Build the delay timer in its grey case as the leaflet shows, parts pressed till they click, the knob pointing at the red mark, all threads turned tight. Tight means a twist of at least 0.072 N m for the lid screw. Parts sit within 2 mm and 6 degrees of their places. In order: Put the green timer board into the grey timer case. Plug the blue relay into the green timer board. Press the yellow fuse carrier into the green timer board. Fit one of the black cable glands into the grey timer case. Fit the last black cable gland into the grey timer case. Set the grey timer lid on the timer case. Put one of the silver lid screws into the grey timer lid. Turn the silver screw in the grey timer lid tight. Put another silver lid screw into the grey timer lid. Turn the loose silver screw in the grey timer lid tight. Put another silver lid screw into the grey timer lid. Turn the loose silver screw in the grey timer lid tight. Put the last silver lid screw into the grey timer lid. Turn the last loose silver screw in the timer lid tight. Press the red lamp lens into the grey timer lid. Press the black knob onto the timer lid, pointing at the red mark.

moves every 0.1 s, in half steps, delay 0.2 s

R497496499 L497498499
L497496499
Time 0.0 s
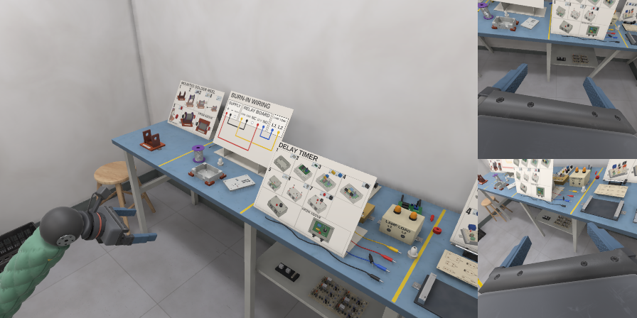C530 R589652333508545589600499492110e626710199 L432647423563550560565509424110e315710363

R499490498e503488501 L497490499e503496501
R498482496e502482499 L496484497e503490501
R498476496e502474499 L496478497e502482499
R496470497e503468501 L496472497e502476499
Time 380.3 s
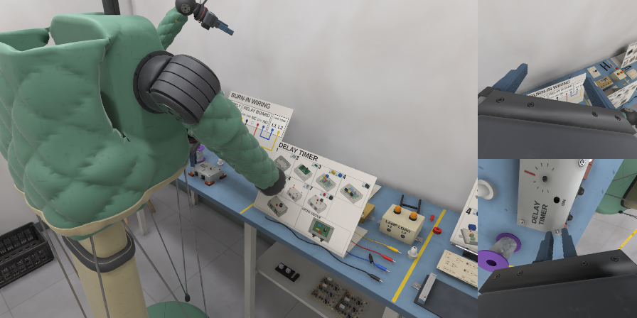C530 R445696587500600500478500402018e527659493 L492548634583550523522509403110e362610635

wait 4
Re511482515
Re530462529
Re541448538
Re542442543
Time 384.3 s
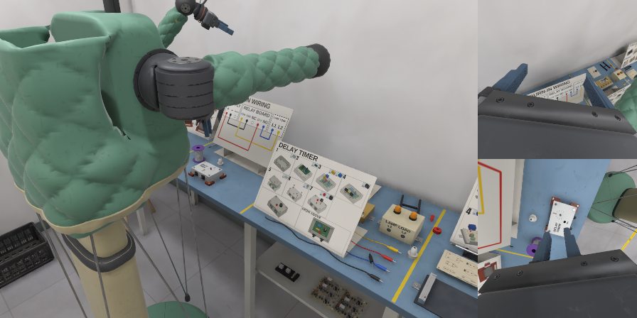C530 R469651583512599497473500404026e565556523 L492547634583550523522509403110e361609635

R590458483497504492500
R596474478497504492500
R604480479498504493500
R608490477498504493500e544484438
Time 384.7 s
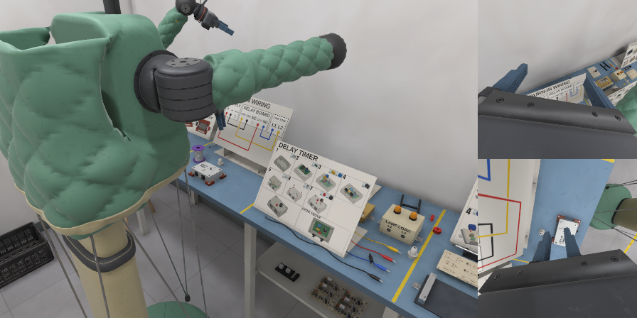C530 R487643579517598495470500404026e575548512 L492548634583550523522509403110e361610635

R610494477497504492500e540484439
R611498477497502492500e536486441
R610500477498502493500e534492437
R610496477498504493500e530492441
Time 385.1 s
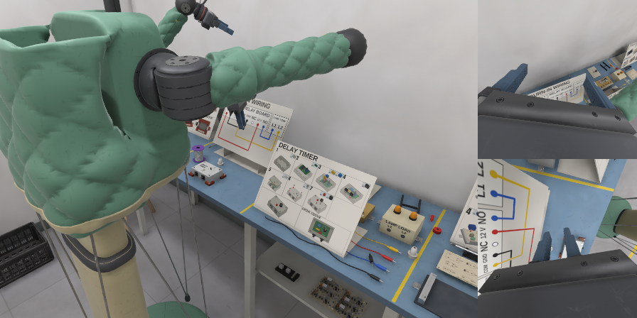C530 R508642576521598493468500405026e582544501 L492548634583550523522509403110e361609635

R610496477497504492500
R608494478497504492500
R612500476497504492500
R612496479498502493500e521496446
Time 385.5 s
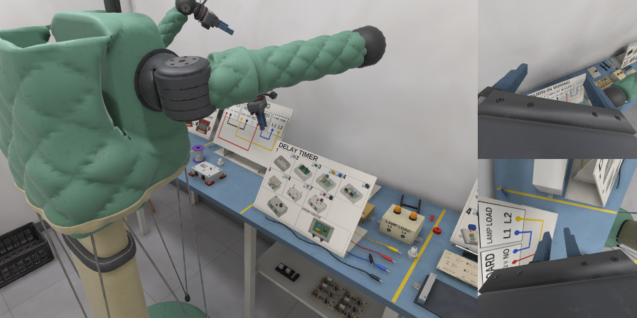C530 R534643571526596490466499406026e591541484 L492548634583550523522509403110e360609634

R608496477498502493500e516494455
R612496476498504493500e515496452
R610496477498504493500e514502457
R612498476497504492500e512504462
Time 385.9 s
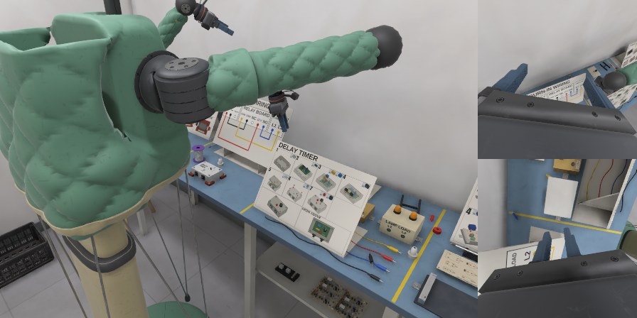C530 R557642567530595488464500407026e595539471 L492547634583550523522509403110e361610635

R610496477498504490500e509500468
R611498477498504490500e509504468
R608498477498502493500e507506474
R610498477498502493500e506506478
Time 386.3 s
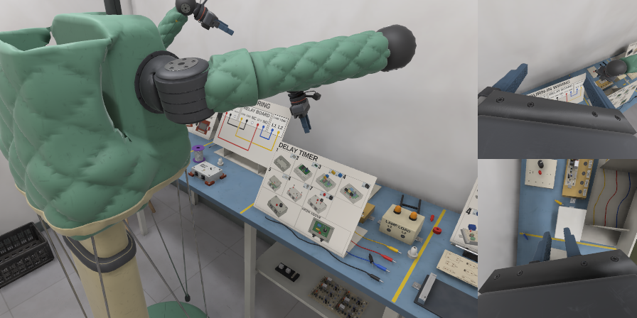C530 R581642563535592485461500408026e598538461 L492548634583550523522509403110e361610635

R612502476497504492500e505508483
R603512476497504492500e504518493
R597522481497504492500e503524500
R585530485498504493500e501526511
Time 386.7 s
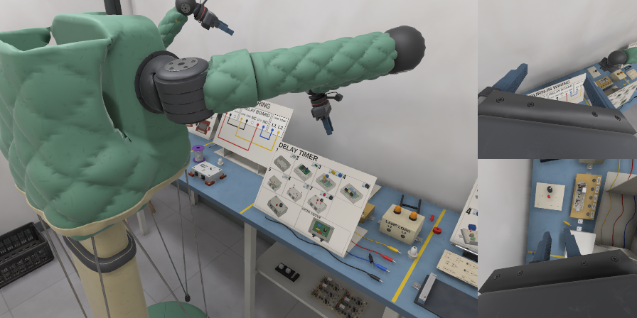C530 R604644558539590482459500409026e599539454 L492548634583550523522509403110e361610635

R577540482498504493500e500530518
R567550484497502492500
R560560486497502492500
R547572488497502492500
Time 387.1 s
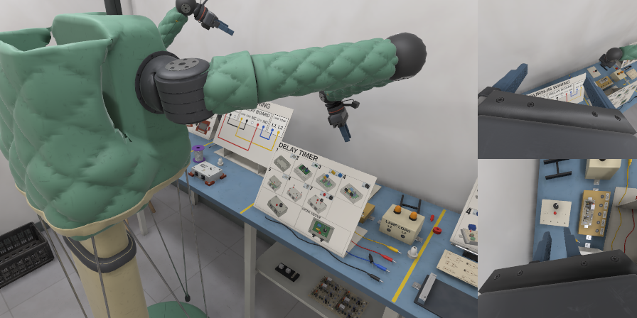C530 R622653555543588479456500410026e600543454 L492548634583550523522509403110e360610635

R540582490498504493500
R534594492498504493500e491580540
R529598491497502492500e491594532
R526594491497502492500e487588539
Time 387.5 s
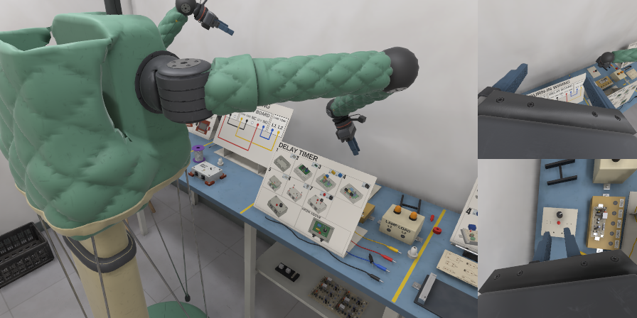C530 R631670553547585475454500411026e600555459 L492548634583550523522509403110e361610635

R524582491498502493500e484570545
R518566495500502494500
R512548495
R508532497
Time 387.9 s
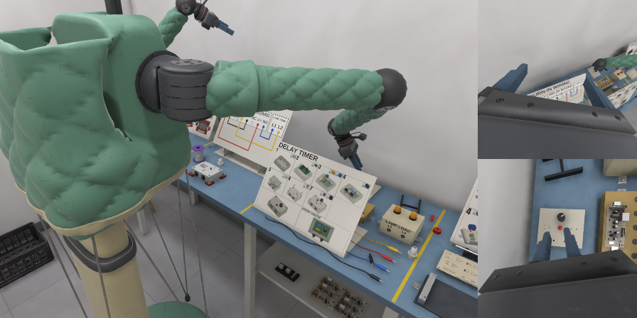C530 R637688552550582472452500412026e598568464 L493548634583550523522509403110e360610635

R505522497
R504518495
R504514495
R503506497
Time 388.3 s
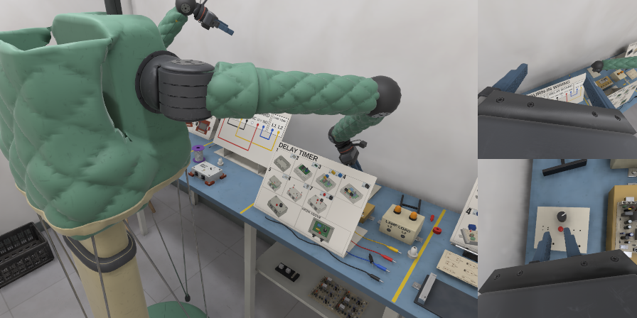C530 R638695552550582472452500412026e597572466 L492548634583550523522509403110e360610635

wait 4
R498498499
hold
hold
hold
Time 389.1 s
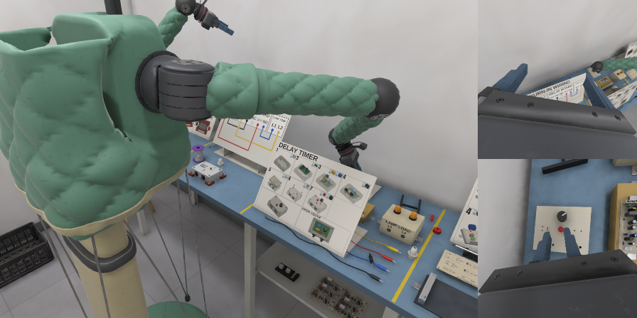C530 R638696552550582473452500412026e597573466 L492548634583550523522509403110e360610635

R505506491498500499500
R512516486
R515526483500502500500
R513528482
R510528485
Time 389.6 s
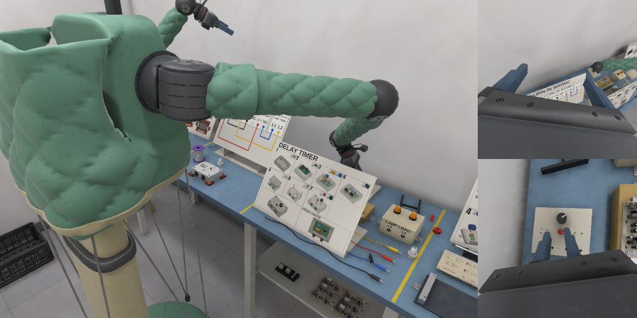C530 R641699550551582472452500413026e596575466 L492548634583550523522509403110e360610635

R509522489
R502518494
R501512496
R500506497
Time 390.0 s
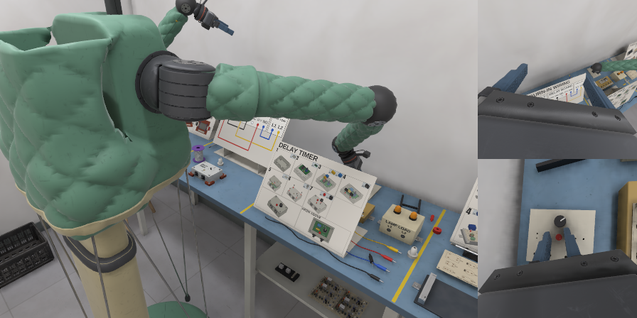C530 R642705548550582472451500413026e596579466 L492548634583550523522509403110e360610635

hold
hold
R498496499498500499474
hold
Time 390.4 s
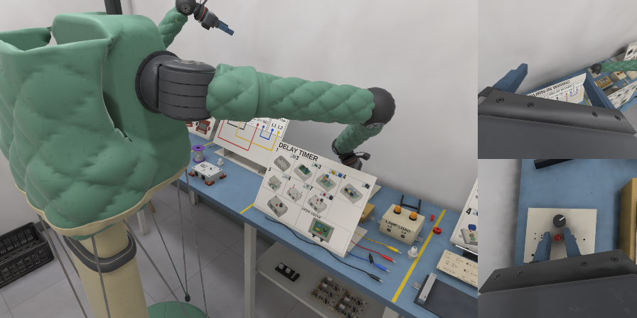C530 R643706548550582472451500413026e595580466 L492548634583550523522509403110e360610635

hold
hold
hold
hold
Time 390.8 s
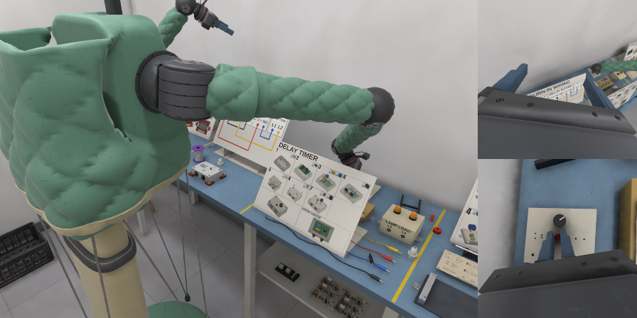C530 R642706548551581471451499413012e595580467 L492548634583550523522509403110e360610635

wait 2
R500482497e495500514
R498468499e498488511
R493450499500496500500
R482440500500492500500
R473416503502488501500
R463400505500486500500
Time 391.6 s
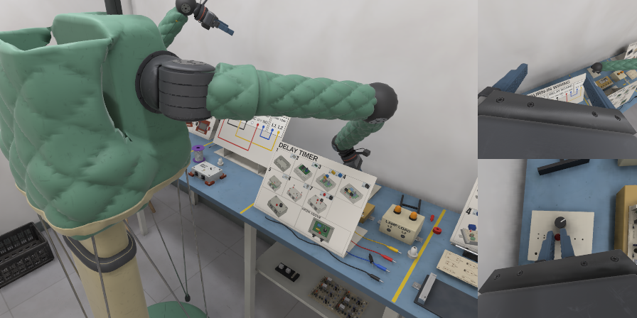C530 R642699548552581472453500412012e597573464 L492548634583550523522509403110e360610635

R459396507500484500500e509440481
R459398507500482500500e506440487
R461394508499482502500e506442484
R459392507499482502500e503448484
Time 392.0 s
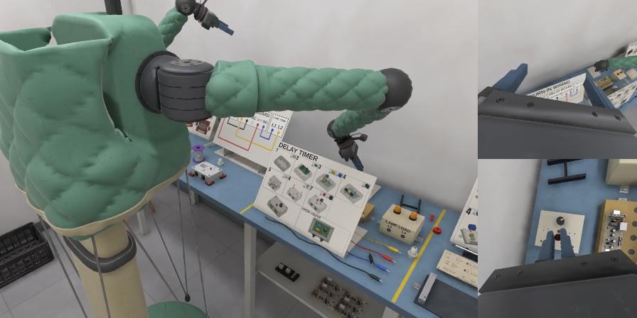C530 R635682550554581478462500408012e600562458 L492547633583550523522509403110e360610635

R459394507500482500500e502448483
R459396507500482500500e500452484
R455400509500484500500e498454490
R451408507500484500500e497458495
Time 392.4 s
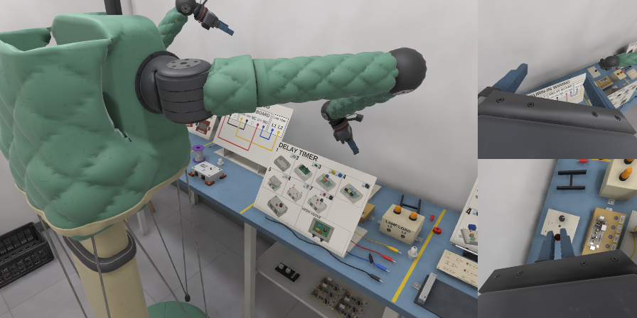C530 R625657552557581487477500403012e601545449 L492548634583550523522509403110e360610635

R444416509500482500500e496462499
R437424511499482502500e495466506
R430440510499482502500
R422444514500482500500
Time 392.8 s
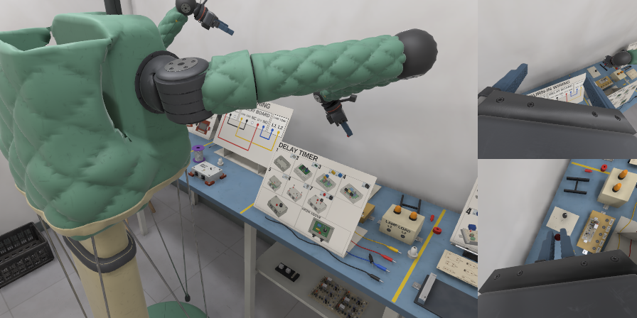C530 R615638554558581494489501401012e601536445 L492547633583550523522509403110e360610635

R417460512500482500500
R410468514500482500500e494484532
R400478516500482500500e490486547
R395486519500482500500e491490553
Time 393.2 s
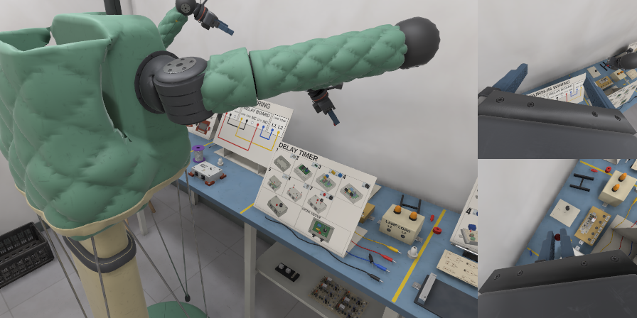C530 R598628557558581502503500400012e600531446 L492548634583550523522509403110e361610635

R392494517500482500500e490498557
R389496517500482500500e488500562
R389498517500482500500e486502568
R391498518499482502500e485502569
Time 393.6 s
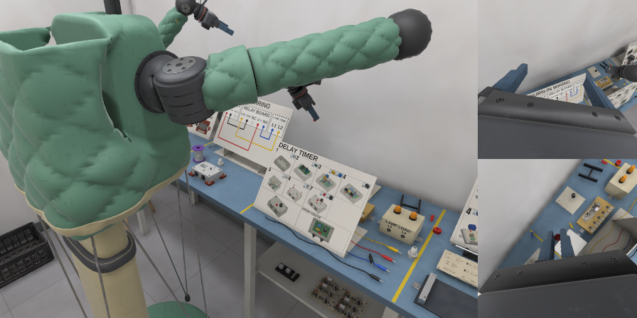C530 R576626561558581509516500401012e597528456 L492548634583550523522509403110e361610635

R390498516499484502500e482504572
R388500516500482500500e479504575
R389498517502482501500e475506577
R389498517502482501500e473508580
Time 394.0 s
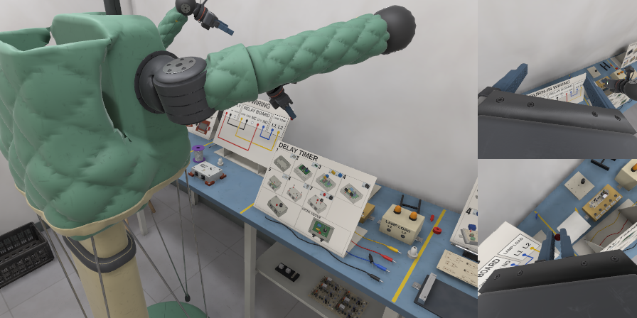C530 R552626566556581516528499404012e593527471 L492548634583550523522509403110e361610635

R389498517500482500500e470508583
R389498517500482500500e466508584
R388498516500482500500e460510585
R388498516500482500500e459510583
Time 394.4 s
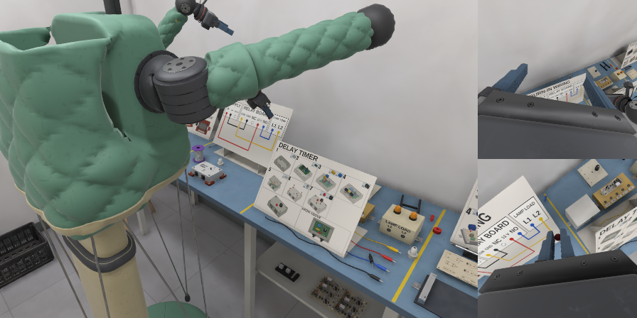C530 R529626570553581524541500409012e587527487 L492548634583550523522509403110e361610635

R390502516500482500500e453512584
R396504515502482501500e453514578
R403514513500482503500e451522574
R407522512499482502500e454528571
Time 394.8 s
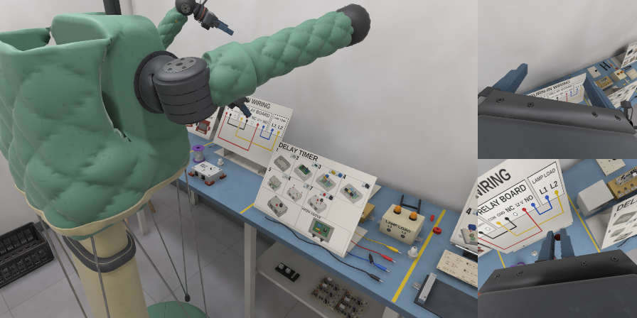C530 R505627574550581531553500415012e576529505 L492548634583550523522509403110e361610635

R416534511500480500500e456536565
R423544512502480501500e456542560
R430556510502482501500e460548555
R437566508500482500500e464554551
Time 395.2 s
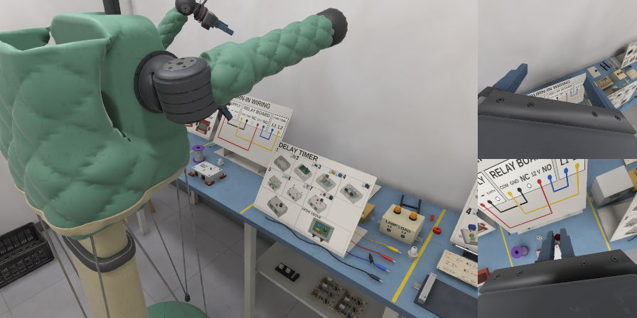C530 R486633578545581537564500423012e566534520 L492548634583550523522509403110e361610635

R445578505500480500500e467560543
R454584504500480500500e467564538
R461594505502480501500e469568532
R463600502502480501500e472572529
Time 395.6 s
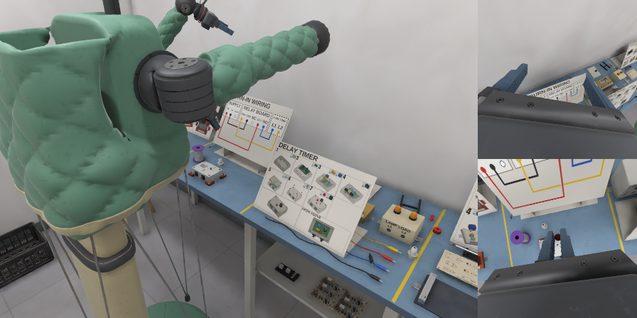C530 R474648580540581542574499432012e558546530 L492548634583550523522509403110e362610635

R466604502500480500500e470578525
R466604502500482500500e469576523
R468596503502482501500e469566520
R472582502502484501500
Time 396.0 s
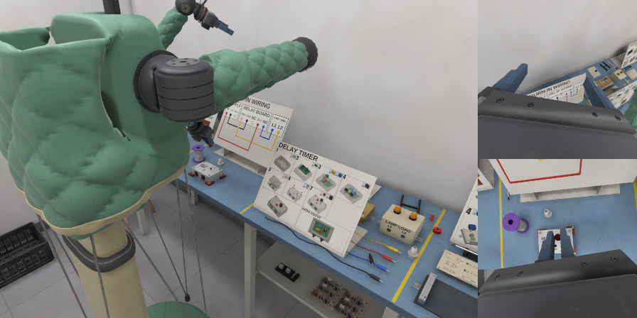C530 R466670581533581548583499444012e551561536 L492548634583550523522509403110e362610635

R477568499500486500500
R484548500500490500500e488536505
R490534499e488526505
R491522498e492520503
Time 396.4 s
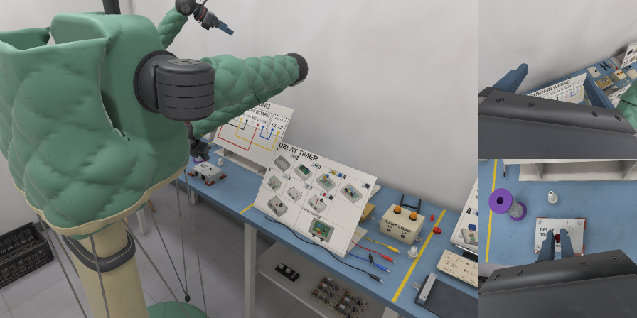C530 R460687582528581551588500453012e547572538 L492548634583550523522509403110e362610635

R493516496e492516503
R494514498
hold
hold
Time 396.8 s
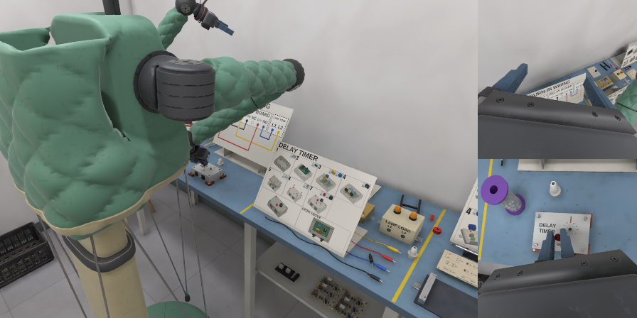C530 R459692583527581552589500454012e545575539 L492548634583550523522509403110e362610635

hold
hold
hold
hold
hold
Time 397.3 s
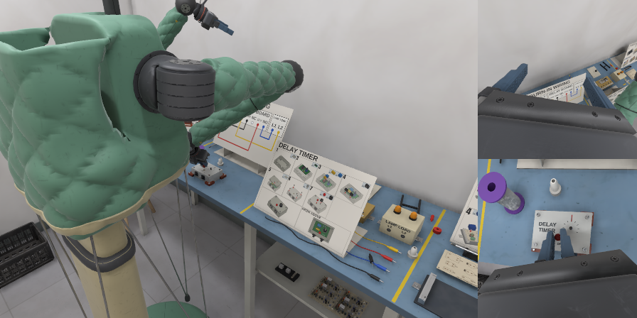C530 R458693583527581552589500454012e545575539 L492548634583550523522509403110e362610635

hold
R501506496
R500514494
R500514494
R501510496
R500508497
R500506497
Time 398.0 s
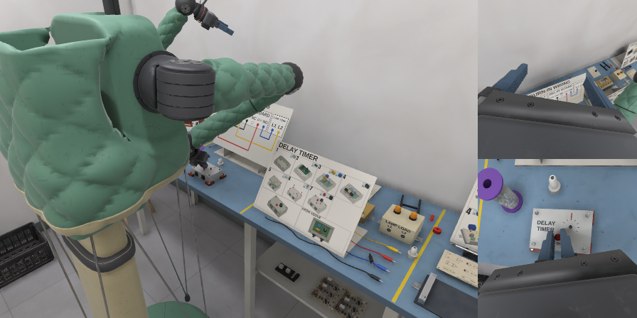C530 R458696582527581552589500454012e544578539 L492548634583550523522509403110e362610635

R500504497
hold
hold
R500504497
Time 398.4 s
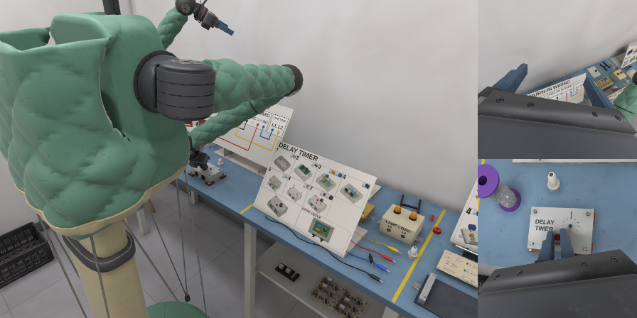C530 R459697582527581552589500454012e544579539 L492548634583550523522509403110e362610635

R500512497e495504503
R500518497
R501522498
R501524498
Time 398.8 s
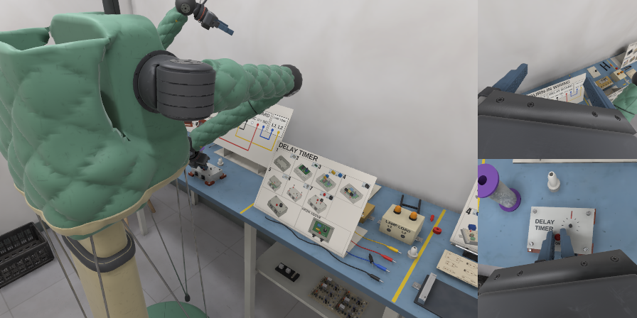C530 R458698582527581552589500454013e543579539 L492547633583550523522509403110e361610635

hold
hold
R501510498
R501502498
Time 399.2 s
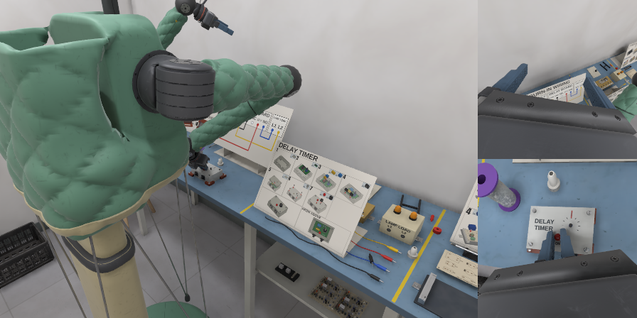C530 R458698582528580553589500454013e543580539 L492548634583550523522509403110e361610635

R501496498
R501492498
hold
R500492494
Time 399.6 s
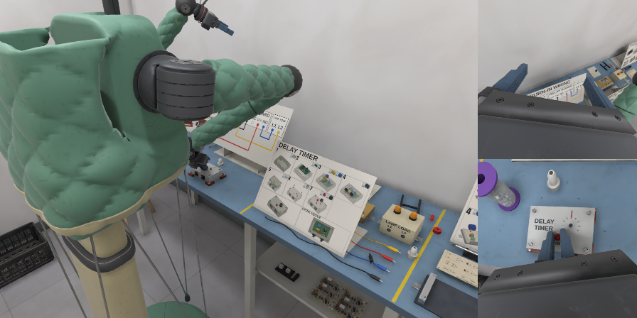C530 R459698582527581551589500454012e544580539 L492548634583550523522509403110e362610635

hold
hold
R500496497
hold
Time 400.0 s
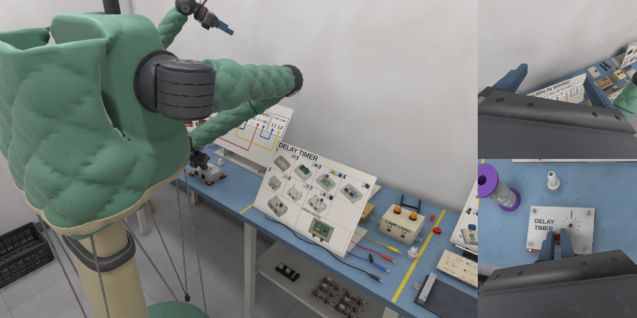C530 R459698582527581552589500454012e544579539 L492547634583550523522509403110e362610635

hold
hold
R500500497
R500502497500500500510
R500502497500500500507
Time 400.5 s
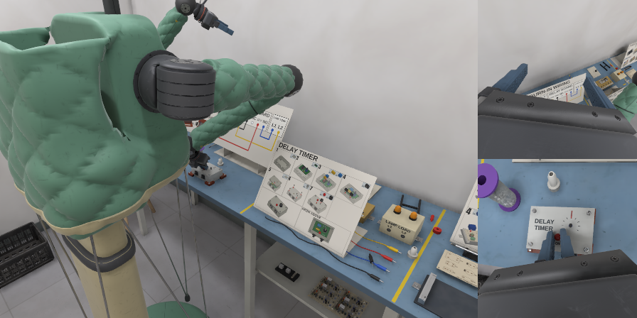C530 R459698582527581552589500454012e544580539 L492548634583550523522509403110e362610635

hold
hold
R500496497
R500482497e500486503
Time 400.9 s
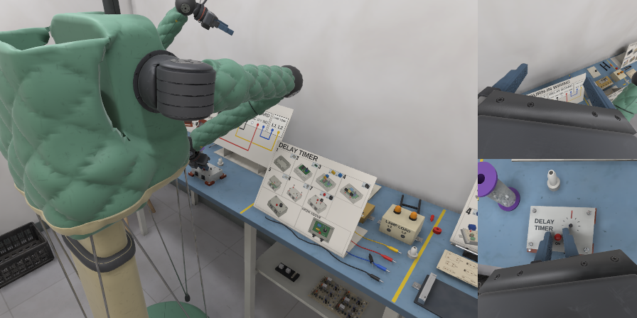C530 R459698582527581551589500454019e544580538 L492548634583550523522509403110e362610635

R504464495e506470502
R517434493500506500500e521452494
R531412490500510500500e534438485
R540398490500512500500e540426479
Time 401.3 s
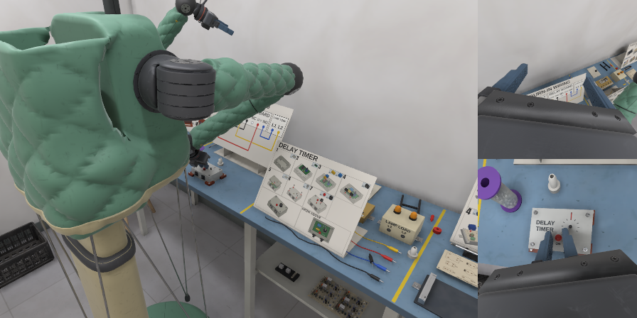C530 R459693582527581551588500453019e546574538 L492548634583550523522509403110e362610635

R542396489500514500517e542430473
R542394489500516500500e542428470
R542392489501514498500e539424468
R543394490501514498500e539424465
